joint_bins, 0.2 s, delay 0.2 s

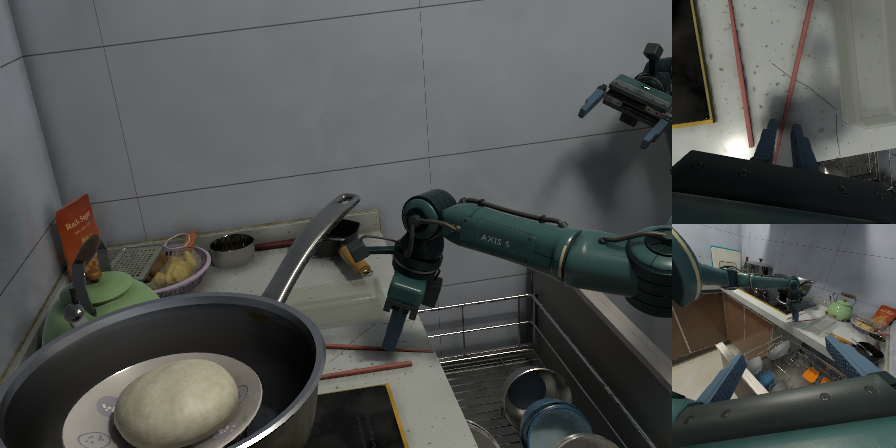R joints 27 0 -19 138 66 -89 144, 314 50 1020, 10 97 -24, 92 0 39, 110. L joints 18 77 -11 88 69 -79 26, 454 573 824, 31 13 -94, 42 -91 1, 20. Torso joints 283. Camera -111 1316 1385, 61 -70 -37, -78 -62 -11

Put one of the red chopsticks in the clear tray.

128 128 128 128 128 128 128 255 127 127 128 127 127 130 128 47 128
